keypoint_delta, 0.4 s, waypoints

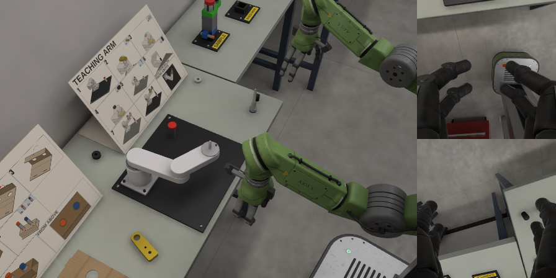R 312 1008 1082, 0 100 0, -71 0 -70, 126, tips 18 -74 147, 18 74 147, -18 74 147, -18 -74 147. L 119 1027 551, 0 100 0, 58 0 82, 45, tips 18 32 146, 18 -28 146, -18 -28 146, -18 28 146. Base. Camera 1155, 0 80 61, 100 0 0

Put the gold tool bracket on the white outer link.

R504500503499500499501500497 L504498502505500507495500493t500502500i500494501m500494501r500506501 B520531522
